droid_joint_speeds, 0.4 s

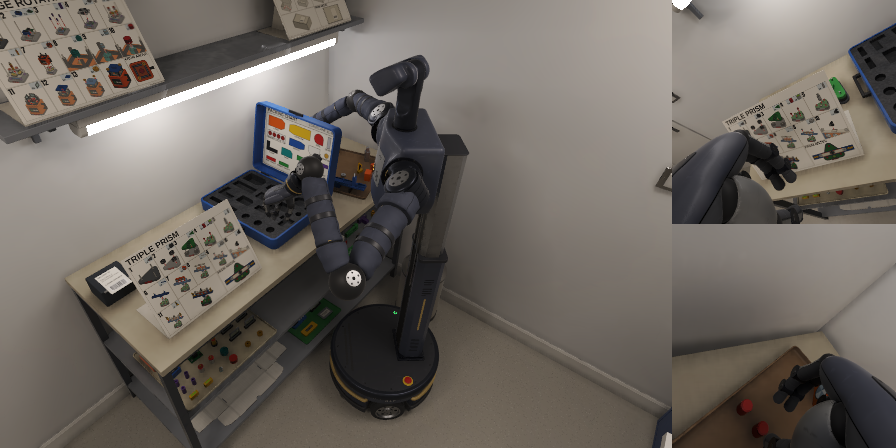R joints 51 76 -88 62 -131 57 -70, 386 -752 62, -1 -8 -100, -11 -99 8, 30, tips 15 24 124, 23 70 125, 7 69 125, -10 40 66, -21 39 60. L joints 58 53 -31 133 69 -100 41, 438 201 386, 0 0 -100, -94 34 0, 21, tips 15 -29 125, 24 -65 125, 7 -65 125, -10 -41 66, -21 -39 60. Torso joints 842. Base. Camera 329 1212 1192, -5 -77 -64, -100 4 2

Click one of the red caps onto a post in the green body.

[-0.06, -0.09, -0.02, -0.11, -0.02, -0.05, 0.04, 0.70, 0.001, 0.005, 0.000, 0.000, -0.004, 0.000, 0.000, 0.000, 0.000, 0.000, 0.000, 0.000, 0.000, 0.000, 0.000, 0.00, 0.00, 0.00, -0.01, 0.00, 0.00, 0.00, 0.78, 0.000, 0.000, 0.000, 0.000, 0.000, 0.000, 0.000, 0.000, 0.000, 0.000, 0.000, 0.000, 0.000, 0.000, 0.000, 0.000, 0.000, 0.000, 0.000]
